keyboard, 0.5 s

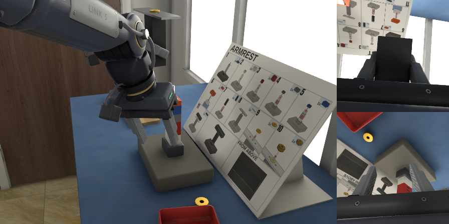R -21 308 548, 25 93 25, -92 15 35, 58. L -25 191 783, 78 50 37, -43 0 90, 49. Base. Camera 467, 0 42 91, 100 0 0

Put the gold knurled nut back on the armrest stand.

R> d34 f25 s23 k9 q18 j5 x11 L> d40 f9 s81 k2 e6 j1 x10
